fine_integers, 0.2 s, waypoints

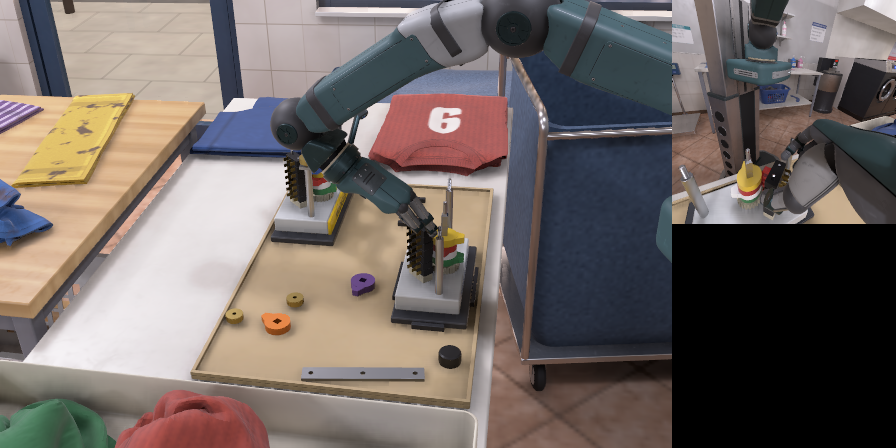R 336 -366 149, -57 -3 -82, -9 100 2, 31, tips 16 15 124, 15 78 125, 6 44 73. Base. Camera 932 547 805, -38 -77 -52, -88 48 -5
33645,-36551,14941,1167,-25335,122,3121,1566,1489,12449,1509,7847,12496,632,4372,7348,0,0,0

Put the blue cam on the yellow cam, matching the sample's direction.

32826,-37994,17053,-409,-25147,884,3164,1484,1497,12449,1511,7869,12498,633,4377,7356,12,-1,-2
